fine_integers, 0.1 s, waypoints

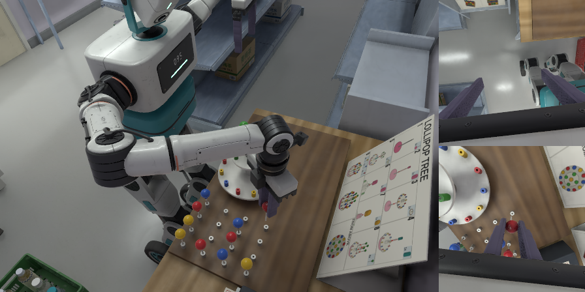R 517 -263 132, 0 0 -100, 78 -63 0, 26. L 250 300 258, 0 0 -100, 0 -100 0, 128. Base. Camera 612 -690 823, -31 61 -73, 92 40 -6
51677,-26259,13206,28318,13559,36,2630,25007,29959,25842,31410,8,-9,12800,0,0,0

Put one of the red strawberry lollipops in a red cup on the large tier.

50317,-25922,14853,28528,13120,-40,2058,25075,29867,25874,31411,13,-2,12800,-21,-1,-1
